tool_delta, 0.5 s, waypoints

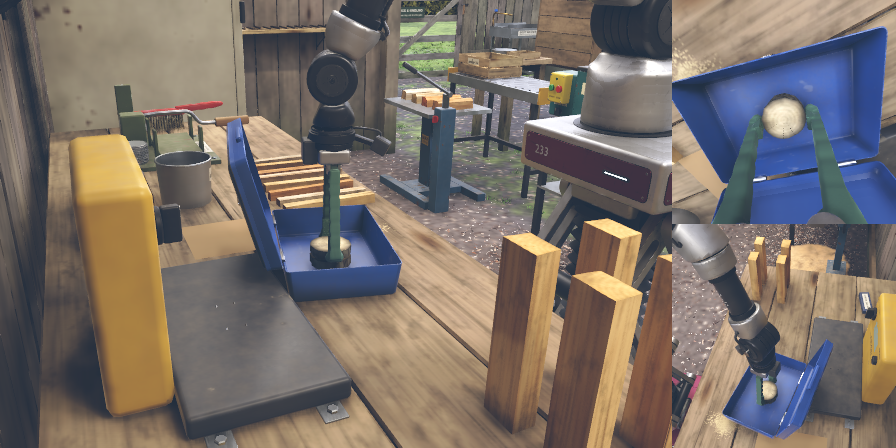R -7 390 891, -1 100 0, 15 0 -99, 65. Camera 428, 0 37 93, 100 0 0

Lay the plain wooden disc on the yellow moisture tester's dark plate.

R501500448500500500492
